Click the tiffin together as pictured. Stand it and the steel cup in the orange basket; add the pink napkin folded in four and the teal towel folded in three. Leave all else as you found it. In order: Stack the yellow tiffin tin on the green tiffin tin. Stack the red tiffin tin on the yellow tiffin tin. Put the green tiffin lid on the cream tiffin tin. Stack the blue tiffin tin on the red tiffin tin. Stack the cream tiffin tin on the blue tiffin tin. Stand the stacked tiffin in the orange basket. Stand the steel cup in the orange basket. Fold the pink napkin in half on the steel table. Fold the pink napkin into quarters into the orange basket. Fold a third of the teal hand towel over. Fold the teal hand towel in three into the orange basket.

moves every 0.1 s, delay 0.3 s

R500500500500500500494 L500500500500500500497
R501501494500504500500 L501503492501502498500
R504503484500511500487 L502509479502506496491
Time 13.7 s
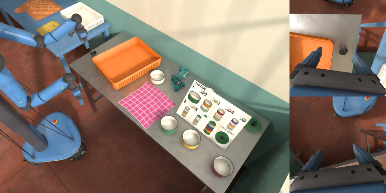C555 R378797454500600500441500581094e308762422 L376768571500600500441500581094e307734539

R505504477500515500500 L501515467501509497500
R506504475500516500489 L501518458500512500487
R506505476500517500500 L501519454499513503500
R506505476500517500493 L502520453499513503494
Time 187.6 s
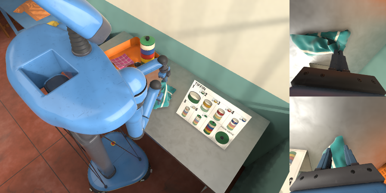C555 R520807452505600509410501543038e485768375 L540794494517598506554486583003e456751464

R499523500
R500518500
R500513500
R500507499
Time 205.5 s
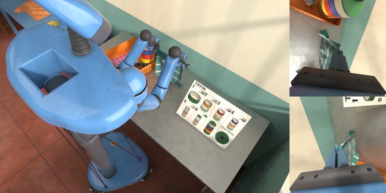C555 R563747486538583540443555440009e510754414 L521747525538583541557445560003e449753472

R478532475 L476532477499500503500
R478532475499501501500 L477532477499499503500
R478532475498501502500 L477532477498499502500
R479531476 L477532477
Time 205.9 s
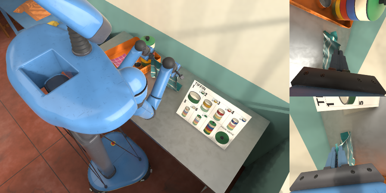C555 R554761476537585538442553438009e501762400 L512761515536585539559447561003e436761463

R479531476498501501500 L476532477499500502500
R478532475498501502500 L476532477499500503500
R478532475 L477532477499499502500
R478532475499501501500 L477532477499499502500
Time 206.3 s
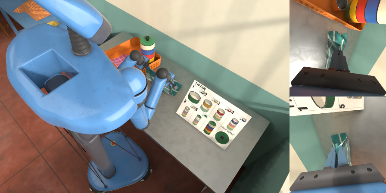C555 R544774466535586536441550437009e491767385 L502774505534586537559450563003e421766454

R478532475498500501500 L476532477499500502500
R478531476498500502500 L476532477498500502500
R478531476 L477532477
R478532476499501501500 L477532478499500502500
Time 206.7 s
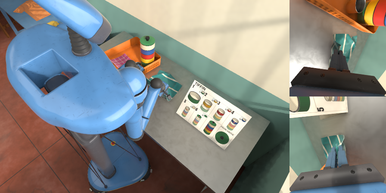C555 R535788456533588535440548436009e483768369 L493788495532588536560452564003e406768447

R478532475498501502500 L476532477499500502500
R478531475 L476532477499499502500
R478532475498501501500 L476532477498500502500
R479531475498501501500 L477531477498500502500
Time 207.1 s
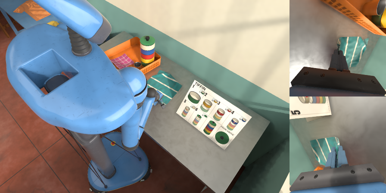C555 R525801446531589533439546436009e477766354 L483801485531589534561454565003e391766442

R480527477 L478527479
R482522479500500501500 L480523481
R484516482501500500500 L483517484501500500500
R486512484502501499500 L484513486502500499500
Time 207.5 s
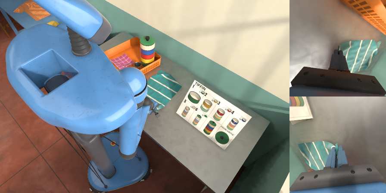C555 R517813437531590531438544435009e475763344 L475812476529590532562457566003e381764441

R487511484502501498500 L485511486502500498500
R488510485501500498500 L486510487502500499500
R493506490 L491506493
L496503498
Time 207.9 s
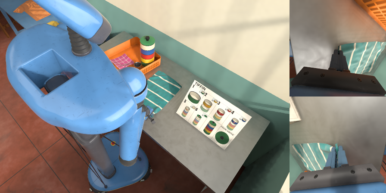C555 R510820430532589533439546436009e478758332 L468819469531589534561454565003e370760445

hold
hold
R500501497500501500500
R499501497500501500531 L497501500500500500537
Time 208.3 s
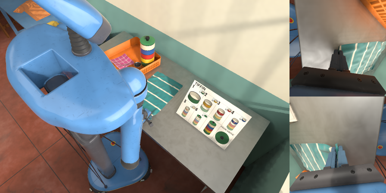C555 R508821428533588534439547436009e479757329 L466821467532588535561453564003e368759447

R499500497
L497500499
hold
hold
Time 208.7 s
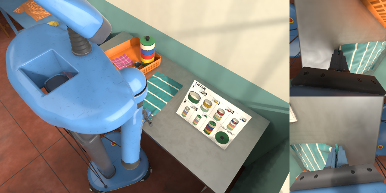C555 R508821428533588534439547436018e480757329 L466821467532588535560453564003e368759447

hold
L500500500
hold
hold
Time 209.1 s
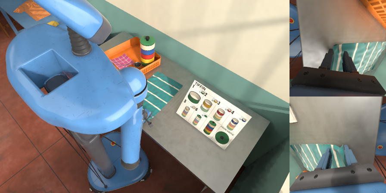C555 R508821427533588534439547436040e480756329 L465821466532588535561453564040e367759448

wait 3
R499498499 L500499500
R497490497 L497491497
R495482495 L494482494
R494478494 L494477493
R495475494 L495475494
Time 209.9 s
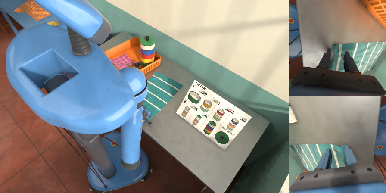C555 R507820427533588534439547436040e480756329 L465820466532588535561453564040e368759448

R497468497 L497468497
R500462501500500501500 L501462501499500501500
R509466511497500504500 L511466510496500503500
R519476521494500506504 L520476519493500506504
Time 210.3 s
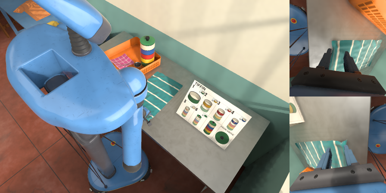C555 R505807424533588534439547437040e483754325 L463807464532588535560453564040e365758451

R527488529491500509500 L527488527490500508500
R531497534490500510500 L533497532489500509500
R533500536490500511500 L535500534488500509500
R532500535490500511500 L533500533488500509504
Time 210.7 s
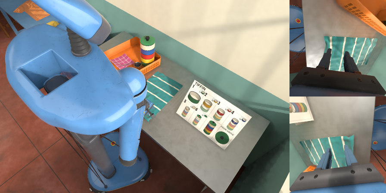C555 R510796430527592529436539434040e477759334 L468796469526592528563462567040e373762444

R527499529492500509500 L527499528490501508500
R520498522494500507500 L521498521492501506500
R510498511496500504500 L511498511496500503500
R502499502
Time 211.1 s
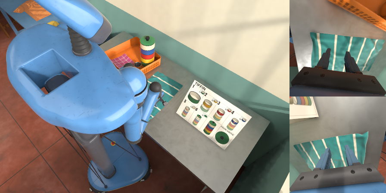C555 R526796447509599513431516429044e485768373 L485796485512599508568486572045e410768449

R499499499
hold
hold
hold
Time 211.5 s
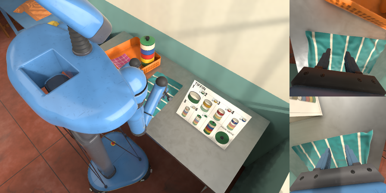C555 R529796450505599509431510429044e489767380 L487796488509600504568491572045e416767452

R501501501 L501501500
R500501501 L501501500
hold
hold
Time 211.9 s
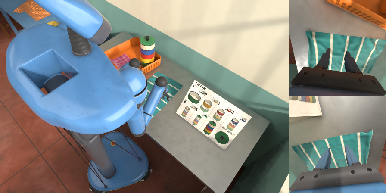C555 R528796450505599509431511429044e488767380 L487796488509599505568490572045e416767452

hold
hold
R499509501499499500500 L498509499499499501500
R497519502497498501500 L495519499498498503500
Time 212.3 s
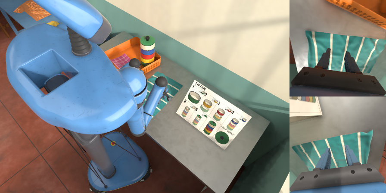C555 R528796450506599510431511429044e489767380 L488796488509599505568490572045e416767452

R496528503496497502500 L492527498498497504500
R496534504495496503500 L491533497498496505500
R495536503495496503500 L492535498498496504500
R496534503496497502500 L494533498498497503500
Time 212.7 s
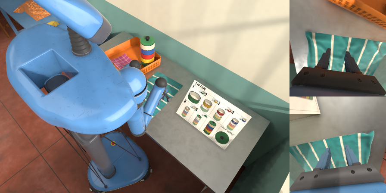C555 R528802451504600507432508427044e488767380 L486802488506600503567494574045e415767451

R498528502 L496527499499498502500
R499521500 L498521500
R499516499 L500516500
R500512499 L500513499
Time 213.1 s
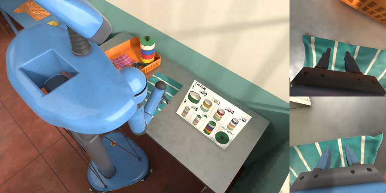C555 R526819452500600500436500423044e489767382 L483818487500600500563500578045e412768450

R500506500 L500507499
R500502500
hold
hold
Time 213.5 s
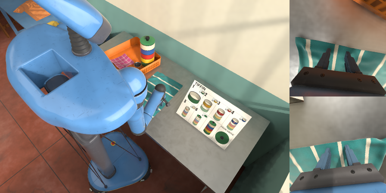C555 R526825452500600500436500423044e489767381 L483824486500600500563500578045e412768450

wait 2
R500499500 L499499500
R499498499
hold
R500500500
hold
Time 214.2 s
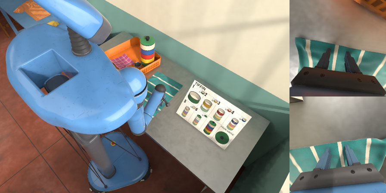C555 R526824452500600500436500423044e489767381 L483824487500600500563500578045e412768450

hold
R500500500
R500502500 L500501500
R500503500
R500503500 L500501500
R500503500 L500501500
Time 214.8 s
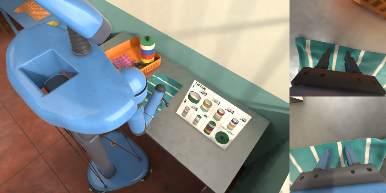C555 R526824452500600500436500423044e489767381 L483824487500600500563500578045e412768450

L500501500
R500503499500499500490 L500501500500500500460
R500503499500499500490 L500501500500500500460
R500503499500500500490 L500500501500500500490
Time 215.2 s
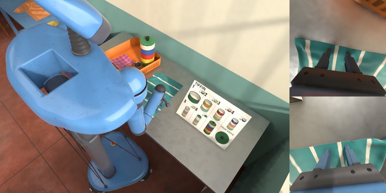C555 R526825452501600500436500423044e489767381 L483825486500600500563500578045e412768450

R500503499500500500490 L500500501500500500490
R500503499500500500490 L500501500500500500490
R500503499500500501490 L500501500500500500490
R500503499500500501490 L500501500500500500490
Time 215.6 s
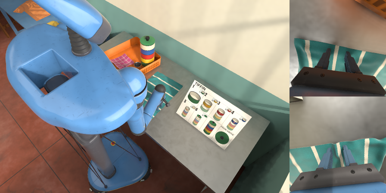C555 R526825452501600500436500423034e489767381 L482825487500600500563500578045e412768450

R500503499500500500490 L500501500500500500490
R500503500500500500493 L500502500500500500490
R500504500500500500494 L501502500500500500490
R500503499500500500495 L501502500499500500490
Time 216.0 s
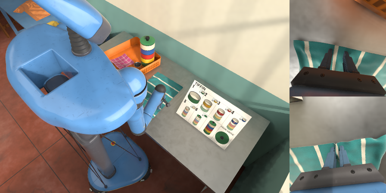C555 R526825452500600500436500423012e489767381 L482825487500600500563500578023e412768450

R500503499 L500502500499500500490
L500502500500500500500
R500504499
hold
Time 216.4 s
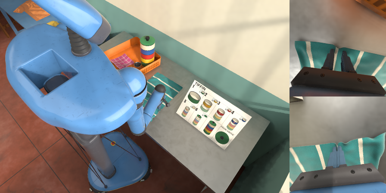C555 R526825452501600500437501423003e489767381 L482825487500600500563500578025e412768450

R500503499 L500501500500500500493
L500502501500500500493
L500502501500500500493
R500504499
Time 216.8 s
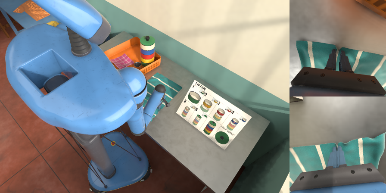C555 R526825452501600500437501423003e489767381 L482825486500600500563500578015e412768450

L500502500
R500503499
hold
L500502500499500500494
R500504499
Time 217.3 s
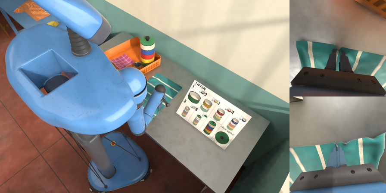C555 R526825452501600500437501423003e489767381 L482825487500600500563500578015e412768450

hold
R500503499
hold
hold
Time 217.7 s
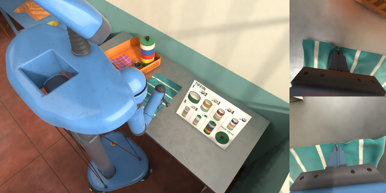C555 R526825452501600500437501423003e489767381 L482825487500600500563500578003e412768450

R500504499
hold
R500503499
hold
hold
R500504499
hold
R500503499
hold
hold
R500504499
hold
hold
R500503499
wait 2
R500504499
hold
R500503499
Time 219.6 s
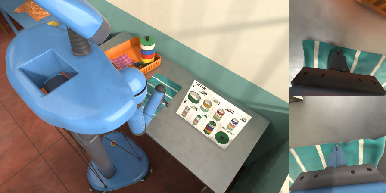C555 R526825452501600500437501423003e489767381 L482825487500600500563500578003e412768450

hold
hold
R500504499
hold
L500502500
R499503500
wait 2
R500504499
hold
R500503499
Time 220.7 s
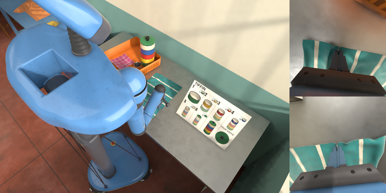C555 R526825452501600500437501423003e489767381 L483825487500600500563500578003e412768450

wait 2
R501493500 L501491501501500500500
R502481501501501500500 L502479502
R504469502 L503468503501500499500
R504462501501500499500 L503462504501500499500
R504459502501500499500 L503460505502501499500
R504459502502500499500 L503459506502501498500
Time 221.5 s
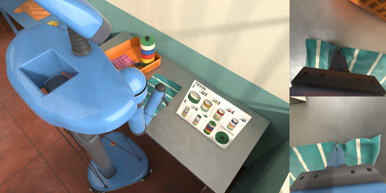C555 R526821452501600501436501423003e489767381 L483821487500600501563499578003e412768450

R505459504505501496500 L505458506504500495500
R506458505509501494500 L507457507508501491500
R507454506512501492500 L508454508510502489500
R507451506513501490500 L508452508511501488500
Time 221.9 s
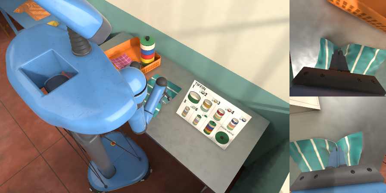C555 R528803453502600504436504423003e490767383 L485803489503600503564495577003e415767451

R507450507514501489500 L509450509512501487500
R507450508514501489500 L509449509513502487500
R507450508513501490500 L510449510513502488500
R507449508513501490500 L510449510513501489500
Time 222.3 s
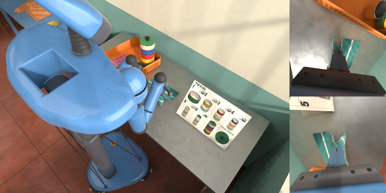C555 R531780456517596523437528428003e490767383 L488780493522596519562471573003e416767452

R508449508513502489500 L509450510512501489500
R506451510512502489500 L507451512512502490500
R498456517510503490500 L502456521512502492500
R490464525508504492500 L495464532510502495500
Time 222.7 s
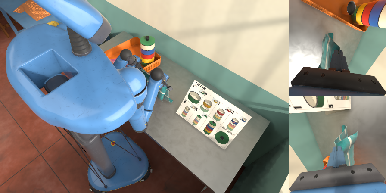C555 R534760459530587540442549436003e491766386 L492759497538586534557450565003e420767453

R482480532505505496500 L488480541506504498500
R476494536501507498500 L484494545502505501500
R474500536499507499500 L483500545500505502500
R476501533498507499500 L483502541499505502500
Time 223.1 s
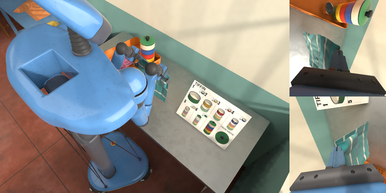C555 R533741466544574551447567447003e493764396 L493740506549574546552433553003e427765458

R481502526498506499500 L486502533501504500500
R486502518499505499500 L491500524502503498500
R493501509 L495499512
R498500502500501500500
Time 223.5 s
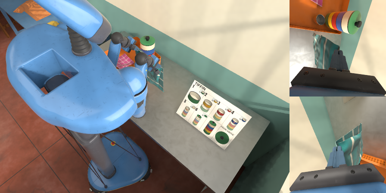C555 R522739484551574544443568453003e487760410 L485739527551575542558434548003e426762470

hold
hold
R501500499
hold
